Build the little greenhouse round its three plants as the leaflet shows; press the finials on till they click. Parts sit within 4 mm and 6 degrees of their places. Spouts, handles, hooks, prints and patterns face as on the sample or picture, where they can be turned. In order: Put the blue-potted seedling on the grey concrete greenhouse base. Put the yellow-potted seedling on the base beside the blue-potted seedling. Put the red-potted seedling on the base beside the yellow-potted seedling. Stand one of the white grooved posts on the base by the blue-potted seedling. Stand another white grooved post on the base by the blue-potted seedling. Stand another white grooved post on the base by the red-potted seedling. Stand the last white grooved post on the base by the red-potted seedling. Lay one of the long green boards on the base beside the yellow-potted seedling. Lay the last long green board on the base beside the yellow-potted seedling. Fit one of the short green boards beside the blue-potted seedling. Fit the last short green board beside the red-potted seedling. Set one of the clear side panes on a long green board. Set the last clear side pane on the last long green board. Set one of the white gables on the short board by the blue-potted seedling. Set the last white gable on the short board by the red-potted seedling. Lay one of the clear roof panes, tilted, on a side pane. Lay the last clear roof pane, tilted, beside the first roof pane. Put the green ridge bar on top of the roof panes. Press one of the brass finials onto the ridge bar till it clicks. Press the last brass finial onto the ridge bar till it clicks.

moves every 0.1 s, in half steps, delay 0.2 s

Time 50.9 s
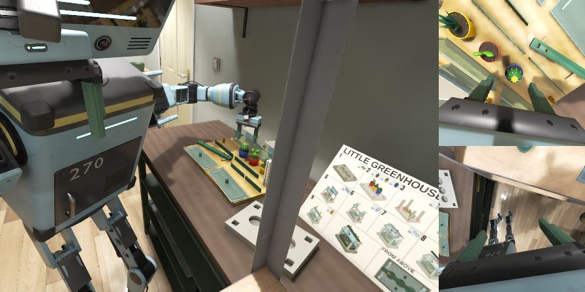C526 R453537312500600500449500414110e396518276 L541623518500600500414500550072e466573536

L494552505e496510499
L494564505500500503500e498510499
L496560502
L497550500500500500500
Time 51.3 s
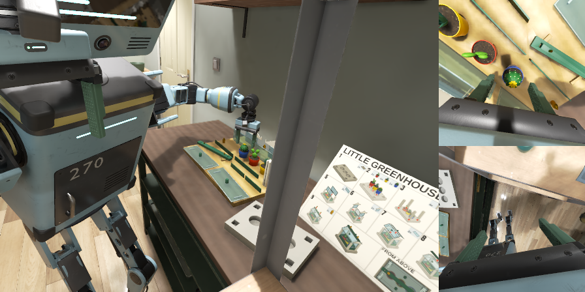C526 R453537312500600500449500414110e396518276 L540633518499600500414499550072e466574536

L500536500
L500526500
L500512500
hold
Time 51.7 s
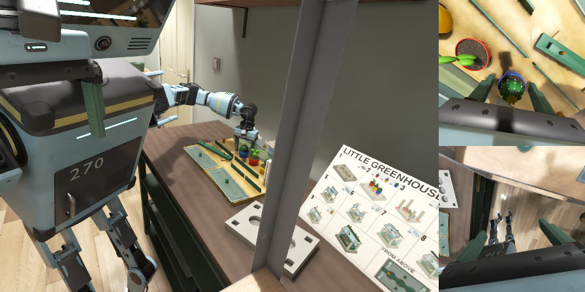C526 R453537312500600500449500414110e396518276 L539642519499600500414499550072e466574536

L500500500
L500500500500500500476
hold
hold
hold
